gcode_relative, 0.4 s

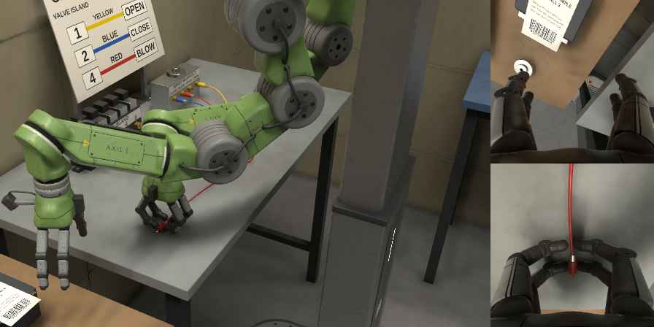R 309 185 -3, 0 0 -100, -100 -2 0, 6, tips 19 -12 131, 18 10 131, -18 14 131, -18 -14 131. L 350 465 105, 0 0 -100, 45 -89 0, 126, tips 18 74 147, 18 -74 147, -18 -74 147, -18 74 147. Base. Camera -302 1094 836, 35 -78 -52, -90 -43 3

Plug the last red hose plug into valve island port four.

T1 G91 G1 X0.0 Y0.0 Z0.0 A0.0 B0.0 C0.0 S0.0
T1 M100 (thumb) 0.0 4.4 -0.1
T1 M100 (index) 0.0 -4.7 0.0
